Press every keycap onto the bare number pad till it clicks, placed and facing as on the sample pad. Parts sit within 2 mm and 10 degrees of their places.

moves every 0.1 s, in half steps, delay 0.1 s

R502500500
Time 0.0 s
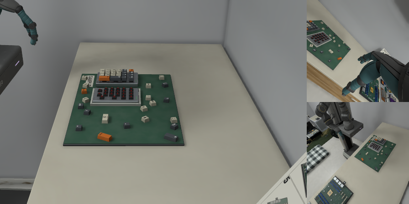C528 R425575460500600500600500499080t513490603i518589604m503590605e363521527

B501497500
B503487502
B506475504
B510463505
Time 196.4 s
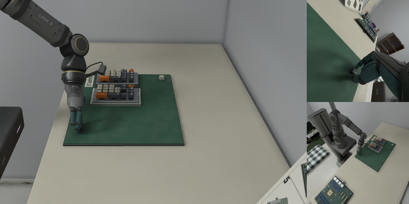C528 R454645482500600500505500400013t513522604i512558606m505537562e392551484

hold
Rt500504500i501494500
hold
Rt500504500i501493500
Rt500504500i500493500
Rt500504500i500494500
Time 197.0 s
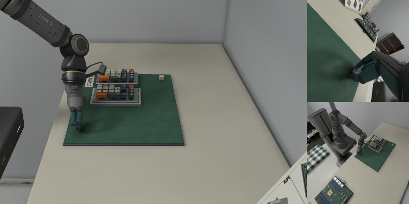C528 R454645482500600500505500400007t513525604i513553606m505537562e392551484

R500498500t500501500i500496499
R500492500t500505498i501493497m500500499
R500484500500498500500t501510497i502489496m500500497
R503470505500490500500t501512496i502490496
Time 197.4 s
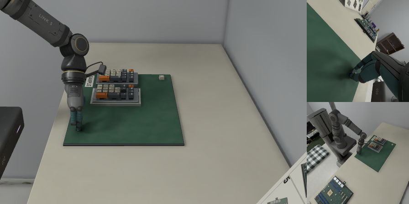C528 R454645482500600500505500400006t513525605i513550606m505537562e392551484

R509460511500476500500t501513496i502490496m500500497
R517466523500452500500m500500497
R523476536500426500500
R531486551500398500500t501511497i501489496m500500497
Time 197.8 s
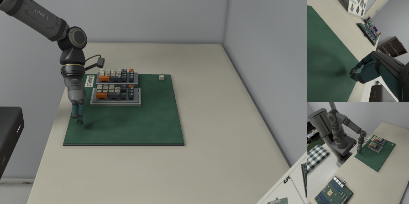C528 R455640484500600500516500401004t512526604i514549605m505537559e388550481

R540492562500378500500
R543494569500364500500
R545494571500358498500t502511497m500500498
R541484568500364498500
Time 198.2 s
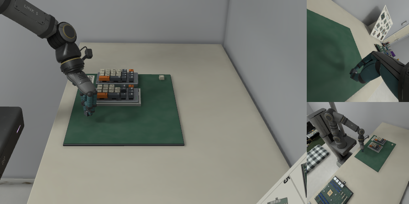C528 R460638493499600500569501428004t512526604i513549605m505537556e383548478

R538472562500372498500
R535470555502386498500m500501498
R532476547502402498500
R531486539503416496500
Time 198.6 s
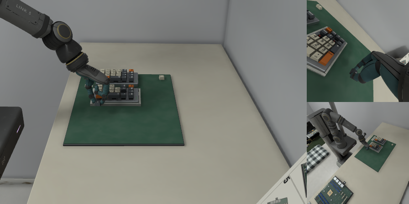C528 R466635503498600499600502490004t513526604i513549605m505537554e379548475

R529492534501426496500
R528496532500430498500
R528498534500428498500
R527500536500424498500
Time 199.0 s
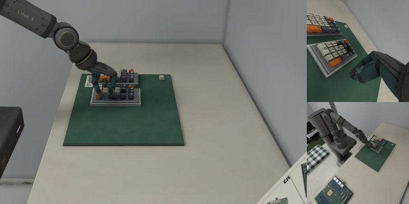C528 R470634509499600499594501533005t513526604i513549605m505538553e382548476

R529500540502420498500
R532498547502408498500
R539500556504390499500
R540502560504378499500
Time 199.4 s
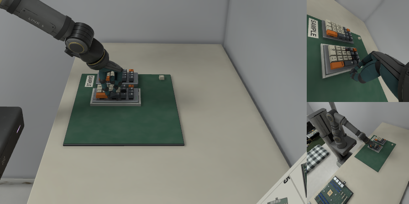C528 R474634515499600498572502569005t513526604i513549605m505538553e390550481

R538504560504380499500
R531504549504398499500
R524504534502426500500e573550528
R513506520502454500500e548536521
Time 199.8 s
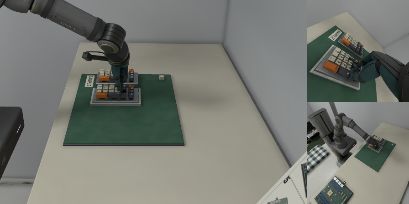C528 R480634525500600499518501598005t513526604i513549605m505538553e407557488

R507512509502476500500
R501514504
R502512500
R500508500
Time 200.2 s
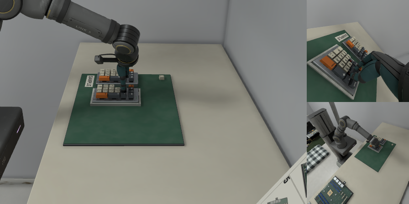C528 R482636528500600500497500600005t513526604i513549605m505538553e413562491

hold
hold
R500500498
hold
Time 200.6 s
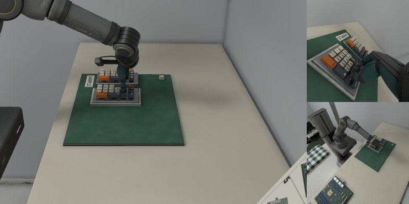C528 R482637528500600500497500600005t513526604i513549605m505538553e413562491

hold
R500502500
R498504500
R498506500
R498506500
hold
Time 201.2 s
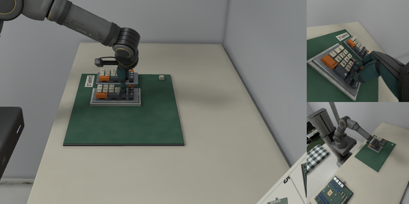C528 R481638528500600500497500600005t513526604i513549605m505538553e413562491

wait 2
Rt500506499i501495499
R500500498t500501500i500500501
R500498498t500499500i500501500
R500494500t500499500i500502500
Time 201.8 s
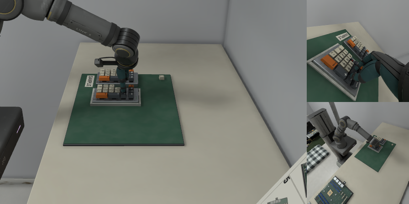C528 R481638528500600500497500600006t513525605i513549606m505538553e413562491

R500494500t500498499i499503499
R500492500t500498500i499503500
Rt501496500i500504500
Rt500498500i500504500m500500502
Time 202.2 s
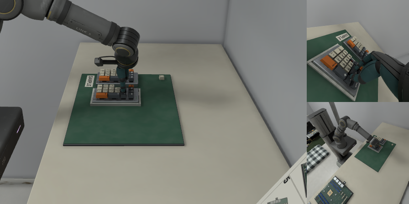C528 R481637528500600500497500600009t512523604i513552605m505538553e413562491

Ri500504500m500499506
Rm500499504
Rm500499505
Rm500501503
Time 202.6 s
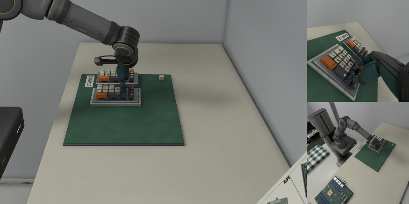C528 R481637528500600500497500600013t513521604i513557605m505537557e413562491

R501500496498498500500m500501503
R501498482490500501500m500500502
R502496470482500499500
R502500470482500499500m500500501
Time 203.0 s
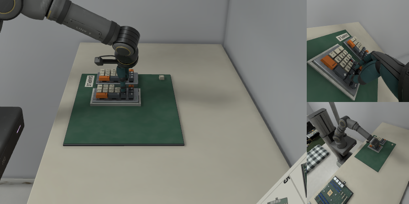C528 R481637527500600499497501600013t513521604i513557605m505538560e413562491

R501504480m500500501
R499510490
R499514496
R500518498m500499501
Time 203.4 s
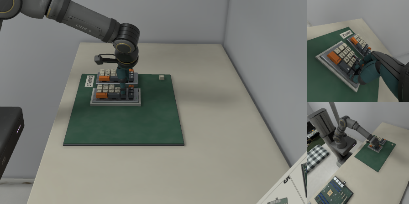C528 R482637524500600491497509600013t513521604i513557605m505537561e412562491

R500522498
Rm500500501
hold
hold
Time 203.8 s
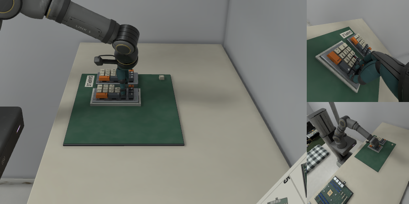C528 R481638524501600492497508600012t513521604i513555605m505536562e413562491

R501508494
R501496494498500502500i500503501
R501488494502500500500
R501478496508500501500i500503501
R501462496512500500500
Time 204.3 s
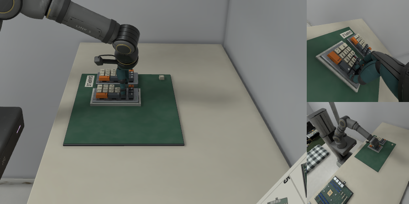C528 R481637523500600492497508600013t513521604i513557605m505537563e413562491

R501450496514500500500i500499500
R500458498
hold
R500490498504500501500
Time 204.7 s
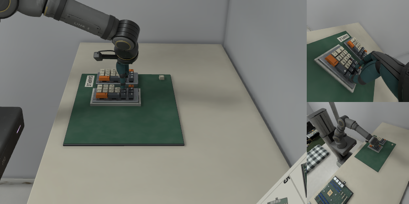C528 R481631523500600499497501600013t513521604i513558606m505537563e411561489

hold
hold
hold
hold
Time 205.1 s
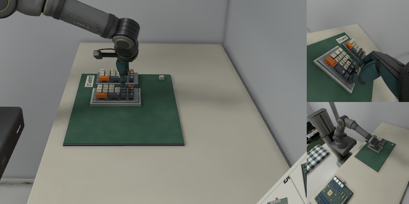C528 R481630523500600500497500600013t513521604i513557606m505537563e411560489

B500506500
B501516500
B502528500
B502539500
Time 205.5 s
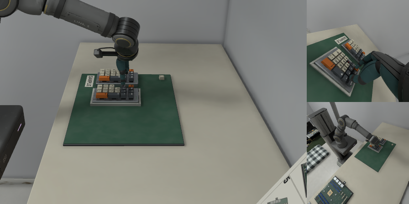C528 R481630527500600501497499600013t513521604i513557606m505537563e411560491

B502548499
B503556499
B504562500
B504567500
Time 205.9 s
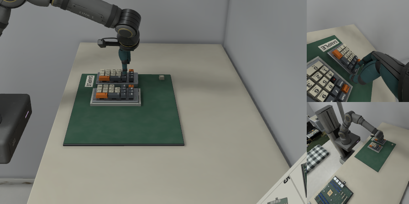C528 R482630548500600500497500600013t513521604i513557606m505537563e411560511

B503568499
B503568499
B503565500
B504561500
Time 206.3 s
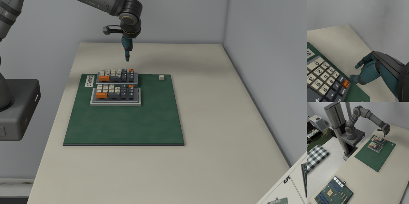C528 R482630577500600500497500600013t513521604i513557606m505537563e412560539

B503554500
B502546500
B502536499
B502524499
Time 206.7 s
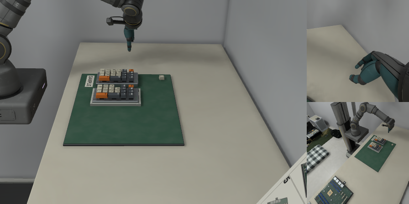C528 R482630599500600500497500600013t513521604i513557606m505537563e412560562

B501512500
hold
hold
hold
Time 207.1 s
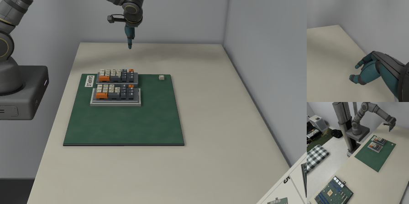C528 R483630603500600500497500600013t513521604i513557606m505537563e412560569

hold
R503500494500510500500
R508502489500524500500
R517504478500548500500
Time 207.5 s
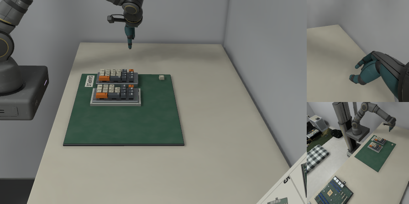C528 R483630603500600500499500600013t513521604i513557606m505537563e412560569

R527506469500572500500
R534506458500600500500
R541506451500622500500
R546506446500636500500
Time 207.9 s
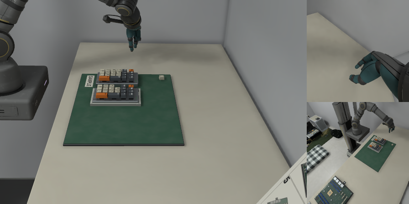C528 R487631599500600500539500592013t513521604i513557606m505537563e408557567

R549506442500642500500
R549508442500644498500e467498550
R551510442500644498500e477520590
R550510444499644496500e490550632
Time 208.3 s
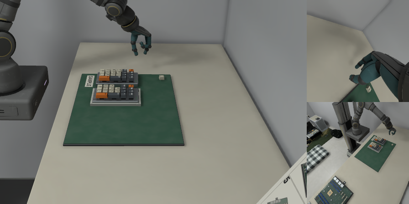C528 R494633589497600500592503540013t513521604i513557606m505537563e401555569

R552506445497644495500e504584656
R554500445495644493500e524616659
R554500447495644493500e550640634
R552504447495644495500
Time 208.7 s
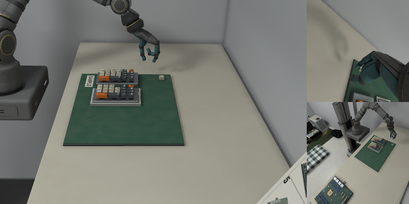C528 R502635580498600501593503463013t513521604i513557606m505537563e402564590

R550512446496642497500
R543518450496630497500
R537522455496614499500
R525524465498588500500
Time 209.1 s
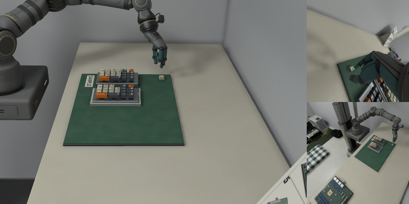C528 R510636573500600501543501410013t513521604i513557606m505537563e416586600

R516524474498562500500
R507522481500534500500
R500520484500516500500
R496516487
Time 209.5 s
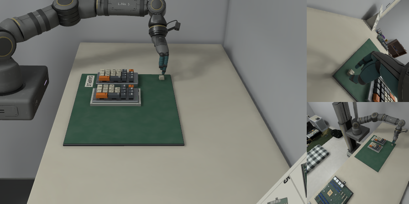C528 R513640569500600500511500401013t513521604i513557606m505537563e429596591

R495510489
hold
R501502496
R500500498
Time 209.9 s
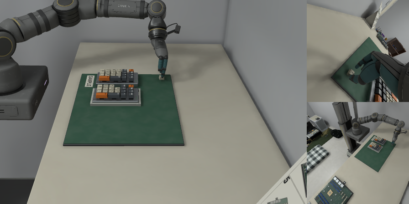C528 R512642567500600500510500400013t513521604i513557606m505537563e429597591

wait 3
R502506500500498500500
R502514502
R502516502
R500514502500498500500
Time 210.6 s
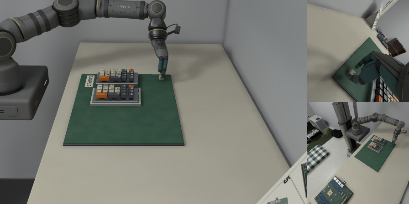C528 R513643568500600500510500401013t513521604i513557606m505537563e429597591

R500508500
hold
hold
hold
